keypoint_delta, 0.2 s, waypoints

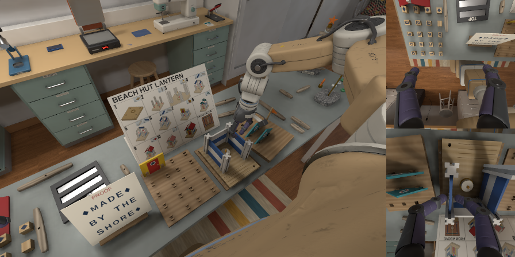R 180 558 471, -2 100 0, -83 -2 -56, 15, tips 0 -16 146, 0 16 147. L -378 332 43, 0 100 0, 79 0 62, 126, tips 0 75 146, 0 -74 147. Base. Head -38 48. Camera 676, 0 75 67, 100 0 0

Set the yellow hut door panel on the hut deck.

R487461496504499502497499497t500499500i500500500 L500500499500500501500500501 B500501500 E504500
